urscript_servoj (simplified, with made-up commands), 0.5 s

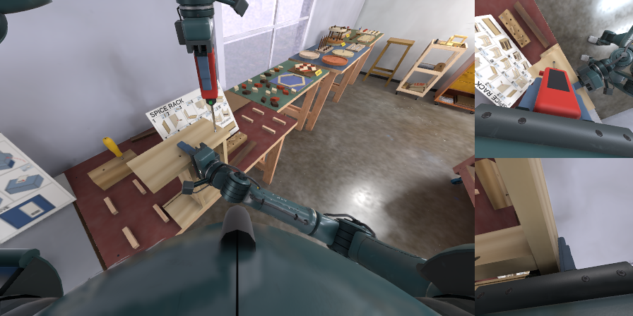R joints 29 11 -65 106 -22 -27 140, 445 163 1064, 65 76 0, -1 0 100, 16. L joints 119 17 -101 70 117 -97 146, 513 74 1238, 1 -1 -100, -100 -6 -1, 42. Torso joints 480. Base. Head 0 49. Camera 106 0 1405, 66 0 -75, 0 -100 0
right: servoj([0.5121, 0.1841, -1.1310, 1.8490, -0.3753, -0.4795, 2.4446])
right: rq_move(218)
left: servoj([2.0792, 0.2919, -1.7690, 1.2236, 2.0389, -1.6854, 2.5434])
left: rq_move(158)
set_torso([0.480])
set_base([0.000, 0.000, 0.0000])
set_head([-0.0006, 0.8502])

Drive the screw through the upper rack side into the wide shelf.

right: servoj([0.4981, 0.1795, -1.1217, 1.8470, -0.3916, -0.4644, 2.4503])
right: rq_move(255)
left: servoj([2.0610, 0.2921, -1.7802, 1.2336, 2.0304, -1.6728, 2.5460])
left: rq_move(182)
set_torso([0.478])
set_head([-0.0012, 0.8489])
